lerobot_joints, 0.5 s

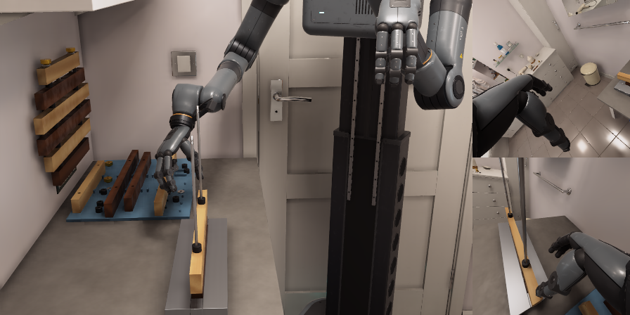R joints -11 35 -19 105 25 -43 44, 495 -265 153, 4 39 -92, 97 -22 -6, 74, tips 17 2 124, 28 92 125, 6 92 124, -13 40 66. L joints 21 8 -12 128 -10 -115 30, 509 217 464, 0 0 -100, -94 -33 0, 96, tips 17 13 122, 29 -106 123, 6 -107 125, -18 -107 121. Torso joints 896. Camera 1424 490 627, -79 -51 -33, -54 84 -2
{"right_j1.pos": -10.8, "right_j2.pos": 35.3, "right_j3.pos": -19.0, "right_j4.pos": 105.1, "right_j5.pos": 24.9, "right_j6.pos": -42.5, "right_j7.pos": 44.1, "right_grip.pos": 77, "right_thumb_x.pos": 17.3, "right_thumb_y.pos": 2.0, "right_thumb_z.pos": 124.2, "right_index_x.pos": 27.7, "right_index_y.pos": 92.2, "right_index_z.pos": 124.7, "right_middle_x.pos": 5.6, "right_middle_y.pos": 92.1, "right_middle_z.pos": 124.5, "right_ring_x.pos": -13.1, "right_ring_y.pos": 40.2, "right_ring_z.pos": 66.3, "left_j1.pos": 20.5, "left_j2.pos": 7.9, "left_j3.pos": -11.8, "left_j4.pos": 128.1, "left_j5.pos": -10.2, "left_j6.pos": -115.2, "left_j7.pos": 30.3, "left_grip.pos": 100, "left_thumb_x.pos": 16.9, "left_thumb_y.pos": 12.7, "left_thumb_z.pos": 122.0, "left_index_x.pos": 29.1, "left_index_y.pos": -106.0, "left_index_z.pos": 123.5, "left_middle_x.pos": 5.6, "left_middle_y.pos": -106.9, "left_middle_z.pos": 124.6, "left_ring_x.pos": -18.0, "left_ring_y.pos": -107.0, "left_ring_z.pos": 121.0, "t1.pos": 896.1}

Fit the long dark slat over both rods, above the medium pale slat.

{"right_j1.pos": -21.5, "right_j2.pos": 37.4, "right_j3.pos": -8.7, "right_j4.pos": 105.4, "right_j5.pos": 22.1, "right_j6.pos": -39.5, "right_j7.pos": 49.5, "right_grip.pos": 39, "right_thumb_x.pos": 16.5, "right_thumb_y.pos": 19.2, "right_thumb_z.pos": 123.8, "right_index_x.pos": 26.0, "right_index_y.pos": 73.1, "right_index_z.pos": 124.8, "right_middle_x.pos": 5.6, "right_middle_y.pos": 72.3, "right_middle_z.pos": 124.5, "right_ring_x.pos": -13.3, "right_ring_y.pos": 40.7, "right_ring_z.pos": 65.9, "left_j1.pos": 20.6, "left_j2.pos": 7.9, "left_j3.pos": -11.8, "left_j4.pos": 128.1, "left_j5.pos": -10.3, "left_j6.pos": -115.2, "left_j7.pos": 30.3, "left_grip.pos": 100, "left_thumb_x.pos": 16.9, "left_thumb_y.pos": 12.7, "left_thumb_z.pos": 122.0, "left_index_x.pos": 29.1, "left_index_y.pos": -106.0, "left_index_z.pos": 123.5, "left_middle_x.pos": 5.6, "left_middle_y.pos": -106.9, "left_middle_z.pos": 124.6, "left_ring_x.pos": -18.0, "left_ring_y.pos": -107.0, "left_ring_z.pos": 121.0, "t1.pos": 895.9}
